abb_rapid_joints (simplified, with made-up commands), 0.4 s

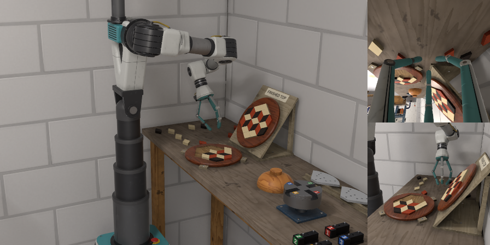R joints 81 -9 -111 68 -104 97 -78, 457 69 861, 12 -50 -86, 91 -28 29, 43, tips 0 -28 199, 24 14 200, -24 14 200. Torso joints 443. Base. Camera -618 -1912 1596, 40 87 -30, 91 -42 0
MoveAbsJ [80.6,-9.1,-111.3,67.9,-104.4,96.5,-77.7], v10, fine, tool0;
g_MoveTo 43.2;
Set_thumb [0.0,-27.9,199.5];
Set_index [24.4,14.0,199.7];
Set_middle [-24.1,14.0,199.7];
Set_torso [443.3];
Set_base [0.0,0.0,0.0];

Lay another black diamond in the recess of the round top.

MoveAbsJ [81.8,-8.8,-112.3,56.2,-106.0,91.5,-99.2], v200, fine, tool0;
g_MoveTo 42.9;
Set_thumb [0.0,-27.7,199.4];
Set_index [23.7,14.5,199.6];
Set_middle [-23.6,13.9,199.7];
Set_base [-0.1,0.1,0.0];
